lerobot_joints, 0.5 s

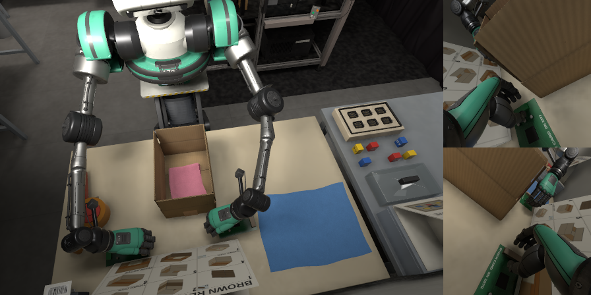R joints 71 17 -41 31 80 -85 -88, 622 -175 846, 1 0 -100, -1 100 0, 38, tips 15 20 124, 21 73 125, 4 74 125, -12 75 122, -27 76 110. L joints 69 22 -60 51 93 -73 -69, 601 98 843, 0 1 -100, -7 100 1, 28, tips 15 -25 125, 21 -68 125, 4 -69 125, -13 -70 122, -27 -72 110. Torso joints 259. Base. Camera 818 66 1711, -50 9 -86, 17 99 0
{"right_j1.pos": 70.7, "right_j2.pos": 16.6, "right_j3.pos": -40.9, "right_j4.pos": 31.4, "right_j5.pos": 80.0, "right_j6.pos": -85.4, "right_j7.pos": -88.3, "right_grip.pos": 40, "right_thumb_x.pos": 15.2, "right_thumb_y.pos": 20.2, "right_thumb_z.pos": 124.2, "right_index_x.pos": 21.1, "right_index_y.pos": 73.3, "right_index_z.pos": 125.1, "right_middle_x.pos": 4.2, "right_middle_y.pos": 73.5, "right_middle_z.pos": 125.2, "right_ring_x.pos": -12.4, "right_ring_y.pos": 74.5, "right_ring_z.pos": 121.6, "right_little_x.pos": -27.4, "right_little_y.pos": 75.9, "right_little_z.pos": 109.6, "left_j1.pos": 69.4, "left_j2.pos": 21.9, "left_j3.pos": -60.1, "left_j4.pos": 51.1, "left_j5.pos": 92.7, "left_j6.pos": -73.1, "left_j7.pos": -68.6, "left_grip.pos": 29, "left_thumb_x.pos": 15.2, "left_thumb_y.pos": -25.3, "left_thumb_z.pos": 124.5, "left_index_x.pos": 20.9, "left_index_y.pos": -68.2, "left_index_z.pos": 125.3, "left_middle_x.pos": 4.0, "left_middle_y.pos": -68.6, "left_middle_z.pos": 125.0, "left_ring_x.pos": -12.8, "left_ring_y.pos": -69.6, "left_ring_z.pos": 121.6, "left_little_x.pos": -27.4, "left_little_y.pos": -71.5, "left_little_z.pos": 109.7, "t1.pos": 259.0, "forward.pos": 0.0, "left.pos": 0.0, "turn_left.pos": 0.0}

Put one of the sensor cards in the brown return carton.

{"right_j1.pos": 71.2, "right_j2.pos": 15.1, "right_j3.pos": -40.8, "right_j4.pos": 28.2, "right_j5.pos": 80.0, "right_j6.pos": -84.6, "right_j7.pos": -90.0, "right_grip.pos": 28, "right_thumb_x.pos": 15.2, "right_thumb_y.pos": 26.5, "right_thumb_z.pos": 123.2, "right_index_x.pos": 21.1, "right_index_y.pos": 70.1, "right_index_z.pos": 124.6, "right_middle_x.pos": 4.2, "right_middle_y.pos": 71.3, "right_middle_z.pos": 124.7, "right_ring_x.pos": -12.4, "right_ring_y.pos": 72.9, "right_ring_z.pos": 121.6, "right_little_x.pos": -27.4, "right_little_y.pos": 75.3, "right_little_z.pos": 109.6, "left_j1.pos": 69.4, "left_j2.pos": 20.6, "left_j3.pos": -60.0, "left_j4.pos": 48.4, "left_j5.pos": 92.6, "left_j6.pos": -72.7, "left_j7.pos": -70.2, "left_grip.pos": 28, "left_thumb_x.pos": 15.2, "left_thumb_y.pos": -26.3, "left_thumb_z.pos": 124.5, "left_index_x.pos": 20.9, "left_index_y.pos": -68.2, "left_index_z.pos": 125.3, "left_middle_x.pos": 4.0, "left_middle_y.pos": -68.1, "left_middle_z.pos": 125.0, "left_ring_x.pos": -12.7, "left_ring_y.pos": -69.4, "left_ring_z.pos": 121.7, "left_little_x.pos": -27.5, "left_little_y.pos": -71.3, "left_little_z.pos": 109.7, "t1.pos": 258.9, "forward.pos": 0.2, "left.pos": 0.0, "turn_left.pos": 0.0}
